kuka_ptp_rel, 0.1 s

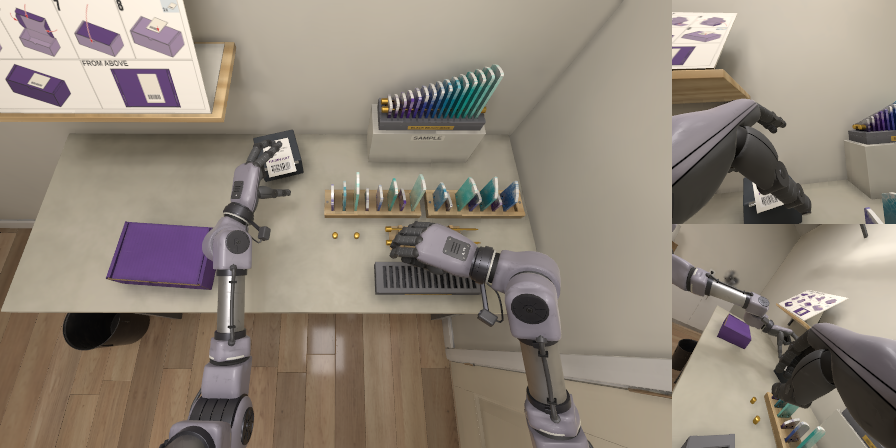R joints -11 23 136 73 -68 -42, 379 -132 1064, 22 48 -85, 36 77 53, 14, tips 15 32 124, 22 61 125, 5 60 125, -12 61 122, -31 62 109. L joints 3 -5 101 50 -25 -21, 601 131 1027, 64 -56 -52, -72 -19 -67, 96, tips 15 12 123, 26 -104 125, 5 -106 125, -11 -40 66, -27 -38 60. Torso joints 574. Base. Head 0 69. Camera 216 0 1661, 36 0 -93, 0 -100 0

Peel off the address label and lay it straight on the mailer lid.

L: PTP_REL {A1 -0.03, A2 0.08, A3 -0.19, A4 0.42, A5 0.15, A6 -0.37}
L: SET_thumb({thumb_x 0.0, thumb_y -3.1, thumb_z 0.4})
L: SET_index({index_x -0.2, index_y 1.5, index_z 0.1})
L: SET_middle({middle_x 0.0, middle_y 1.2, middle_z -0.6})
